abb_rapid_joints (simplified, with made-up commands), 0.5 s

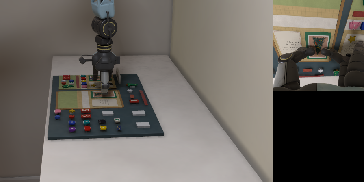R joints -20 77 2 96 6 5 -68, 611 227 881, 0 4 -100, 13 99 4, 17, tips 0 -23 158, 30 120 161, 0 17 160, -30 125 157. Torso joints 903. Camera 249 -1532 1542, 26 90 -34, 96 -27 3
MoveAbsJ [-19.6,77.2,1.9,96.4,5.6,5.3,-68.1], v10, fine, tool0;
g_MoveTo 16.6;
Set_thumb [0.0,-22.6,158.1];
Set_index [30.3,120.4,160.8];
Set_middle [0.0,17.3,160.2];
Set_ring [-30.3,124.5,157.0];
Set_torso [902.9];

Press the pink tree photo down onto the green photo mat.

MoveAbsJ [-17.8,77.7,3.4,96.4,5.0,4.3,-69.1], v20, fine, tool0;
g_MoveTo 13.3;
Set_thumb [0.0,-21.9,158.0];
Set_index [30.3,123.2,159.1];
Set_middle [0.0,15.8,159.3];
Set_ring [-30.3,123.6,158.3];
